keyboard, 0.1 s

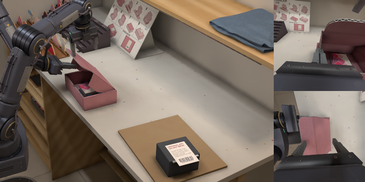R -210 816 1685, 1 98 20, 88 -10 45, 91. L -275 937 1763, 85 29 44, 46 -1 -89, 2. Base. Camera 1043, 1 52 86, 100 -2 0

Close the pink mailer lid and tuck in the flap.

R> a1 f12 s1 L> z2
